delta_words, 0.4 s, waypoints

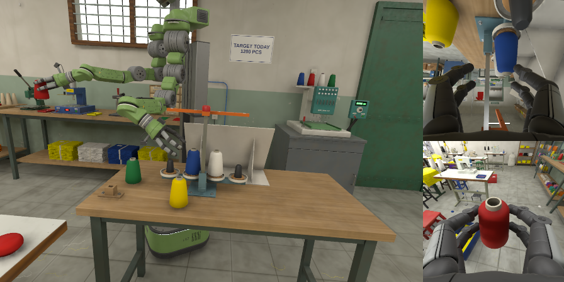R -936 72 1273, -93 34 -16, -17 0 99, 44, tips 19 -29 146, 18 31 146, -18 35 146, -18 -33 146. L -121 264 888, 80 59 -2, 3 0 100, 70, tips 19 43 147, 18 -43 147, -18 -43 147, -18 43 147. Base. Camera 452, 1 25 97, 100 -6 0

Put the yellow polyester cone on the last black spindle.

R right 1 close 15t500515496i500475492m501475494r501526492 L left 4 down 28 near 57 cw 26 tipright 1 close 1i500500500m500499500r500501500 B500500500
